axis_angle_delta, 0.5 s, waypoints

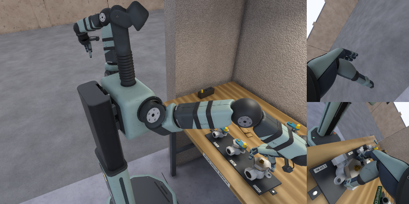R 387 -477 90, 1 0 -100, -11 99 0, 76, tips 12 -5 104, 20 83 105, 5 84 105, -8 34 55. L 74 629 319, 0 3 -100, -31 -95 -3, 81, tips 13 10 103, 18 -89 104, 3 -89 105, -11 -90 102. Base. Camera -238 -703 810, 41 70 -58, 84 -54 -7

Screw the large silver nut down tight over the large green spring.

right position: 0.1 0.0 0.0; rotation: 0.01 0.00 1.00 23.9; gripper: 6.1; thumb: 0.0 0.9 0.0; index: 0.0 -0.7 0.0; middle: 0.0 -0.6 0.0; ring: 0.0 0.0 0.0
left position: 0.2 0.0 0.0; rotation: 0.33 0.94 -0.08 0.1
base: 0.0 0.0 0.0
